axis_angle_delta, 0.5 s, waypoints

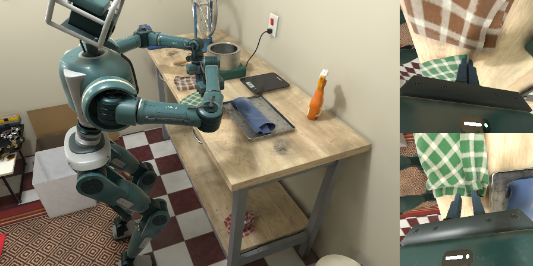R 471 -22 940, 6 17 -98, 99 12 8, 24. L 498 192 909, 0 -20 -98, 100 0 0, 2. Base. Camera 42 -1081 1647, 27 75 -61, 94 -34 -1

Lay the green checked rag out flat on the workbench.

right position: -0.5 -0.3 0.1; rotation: -0.25 -0.54 0.80 31.9
left position: 0.0 0.0 0.0; gripper: 0.3
